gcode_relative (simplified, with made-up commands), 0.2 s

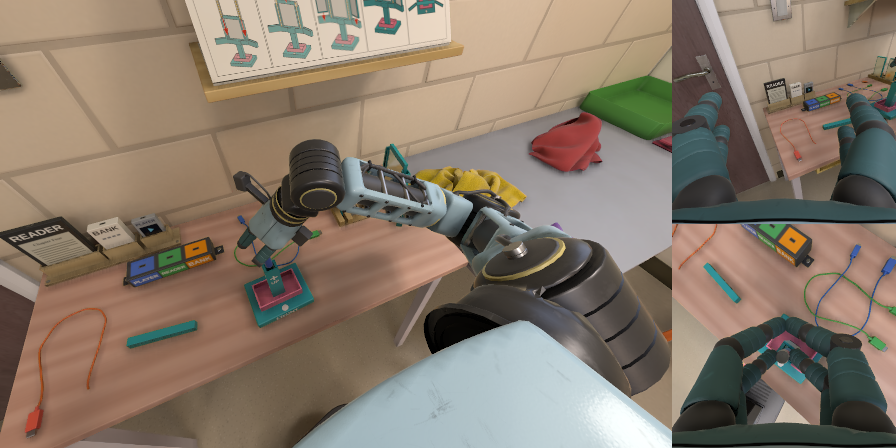R 430 -125 186, 44 33 -84, 43 -89 -12, 0, tips 19 -5 130, 19 8 130, -19 12 132, -19 -14 131. L 336 425 295, 84 -54 -7, -54 -83 -16, 112, tips 19 66 131, 19 -66 131, -19 -66 131, -19 66 131. Base. Head -39 50. Camera 112 -48 593, 50 -41 -76, -63 -78 0

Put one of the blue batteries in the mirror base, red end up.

T1 G91 G1 X0.0 Y0.1 Z-4.7
